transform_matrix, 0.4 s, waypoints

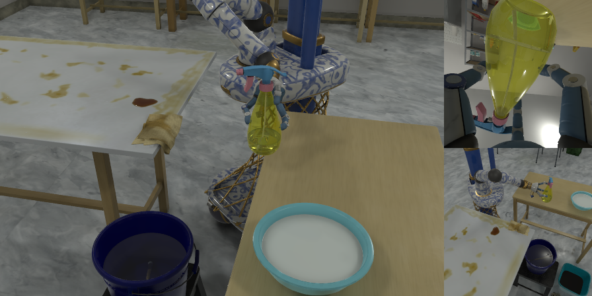R 390 512 1016, 56 81 -15, -77 58 25, 87, tips 0 -59 146, 40 22 146, -43 24 147. Camera 1055 1339 1608, -44 -71 -55, -85 53 -1
matrix: -0.296 -0.771 0.564 0.390 0.025 0.584 0.811 0.512 -0.955 0.255 -0.154 1.016; gripper: 0.087; thumb: 0.000 -0.059 0.146; index: 0.040 0.022 0.146; middle: -0.043 0.024 0.147

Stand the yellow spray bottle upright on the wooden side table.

matrix: -0.295 -0.852 0.432 0.325 -0.030 0.460 0.887 0.580 -0.955 0.249 -0.162 0.995; gripper: 0.072; thumb: 0.000 -0.039 0.145; index: 0.032 0.008 0.144; middle: -0.040 0.013 0.146
